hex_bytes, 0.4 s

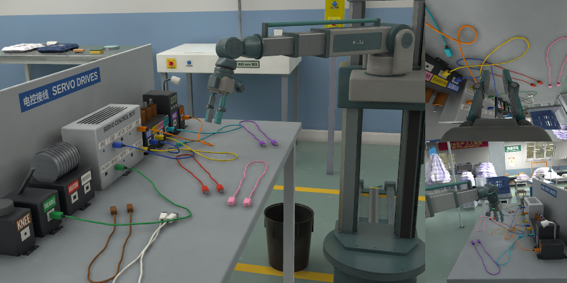R -13 422 1612, -25 93 -28, 74 0 -67, 26. Base. Camera 537, -1 30 96, 100 4 0

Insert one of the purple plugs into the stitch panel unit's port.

9ED91F7B56957FF49FBA5800800800
